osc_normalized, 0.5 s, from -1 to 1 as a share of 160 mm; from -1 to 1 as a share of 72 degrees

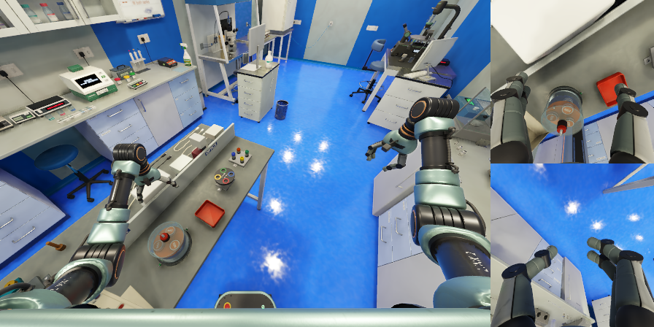R 563 -528 333, 8 -2 -100, 88 46 7, 45, tips 0 -31 146, 12 30 147, -12 31 147. L 518 378 192, 0 0 -100, 44 -90 0, 126, tips 0 75 146, 12 -74 147, -12 -74 147. Base. Head 0 48. Camera 131 -2 808, 67 0 -74, 0 -100 0

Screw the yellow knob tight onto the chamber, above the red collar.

[-0.001, 0.000, 0.001, 0.000, 0.000, 0.000, 0.28, 0.000, 0.000, 0.000, 0.000, 0.000, 0.000, 0.000, 0.000, 0.000, 0.002, 0.000, -0.001, 0.000, 0.000, 0.000, -1.00, 0.000, 0.000, 0.000, 0.000, 0.000, 0.000, 0.000, 0.000, 0.000, 0.816, 0.004, 0.071, 0.000, 0.000]
